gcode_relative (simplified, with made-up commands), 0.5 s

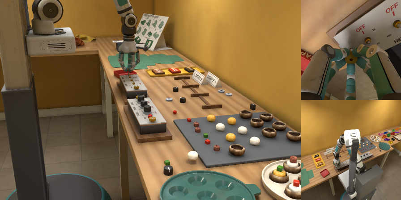R 441 100 100, -3 4 -100, -100 3 3, 20, tips 0 -18 147, 17 -6 146, 11 15 147, -10 14 146, -17 -6 146. Base. Camera 86 -1639 528, 25 91 -32, 96 -27 -1

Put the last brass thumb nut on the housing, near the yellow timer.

G91 G1 X0.9 Y-0.7 Z-8.2 A0.0 B0.0 C0.0 S5.1
